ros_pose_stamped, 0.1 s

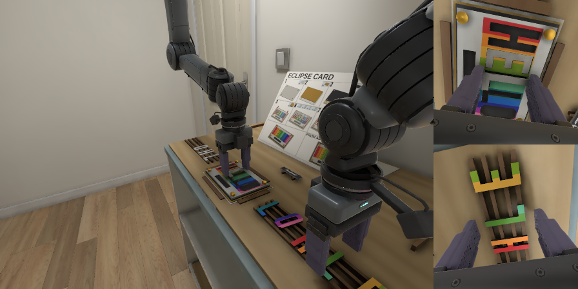R -51 -342 53, 0 0 -100, -99 17 0, 74. L 18 -18 45, 0 0 -100, 98 -18 0, 59. Base. Camera -324 -443 348, 51 77 -38, 81 -58 -8
right_pose: {position: {x: -0.0510, y: -0.3423, z: 0.0527}, orientation: {x: -0.643, y: 0.766, z: -0.001, w: 0.000}}
right_gripper: {position: 0.0742}
left_pose: {position: {x: 0.0184, y: -0.0181, z: 0.0453}, orientation: {x: -0.767, y: -0.641, z: -0.001, w: 0.000}}
left_gripper: {position: 0.0589}
base: {forward: 0.0000, left: 0.0000, turn_left: 0.000}

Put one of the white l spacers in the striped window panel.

right_pose: {position: {x: -0.0509, y: -0.3417, z: 0.0526}, orientation: {x: -0.643, y: 0.766, z: 0.000, w: 0.001}}
left_pose: {position: {x: 0.0175, y: -0.0204, z: 0.0436}, orientation: {x: -0.767, y: -0.642, z: 0.000, w: 0.000}}
left_gripper: {position: 0.0491}
base: {forward: 0.0000, left: 0.0002, turn_left: 0.000}
